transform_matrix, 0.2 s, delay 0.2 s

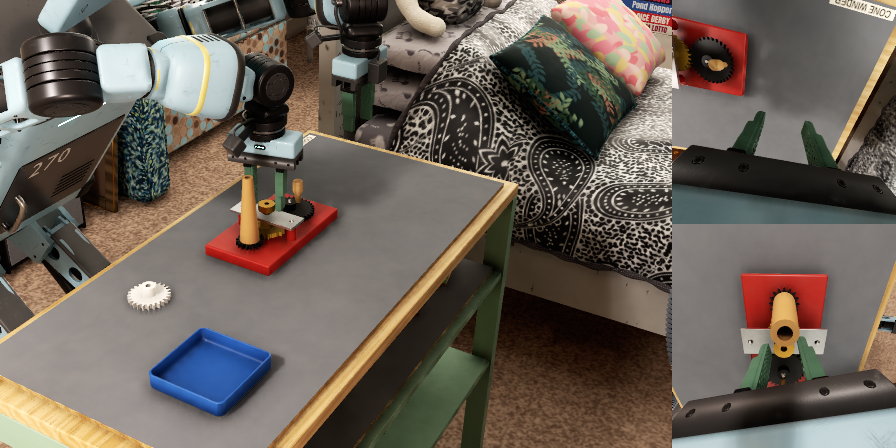R 519 24 887, 0 0 -100, -97 -23 0, 36. L 566 248 960, -1 0 -100, 3 100 0, 51. Base. Camera 1229 -1043 1592, -41 76 -50, 87 49 2
right matrix: 0.228 -0.974 -0.002 0.519 -0.974 -0.228 0.000 0.024 0.000 0.001 -1.000 0.887; gripper: 0.036
left matrix: -1.000 0.030 -0.008 0.566 0.030 1.000 0.000 0.248 0.008 -0.001 -1.000 0.960; gripper: 0.051
base: 0.000 0.000 0.000

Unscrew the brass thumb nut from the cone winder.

right matrix: 0.230 -0.973 -0.002 0.519 -0.973 -0.230 0.001 0.024 -0.001 0.001 -1.000 0.887; gripper: 0.000
left matrix: -1.000 0.029 -0.007 0.565 0.029 1.000 0.000 0.248 0.007 -0.001 -1.000 0.960
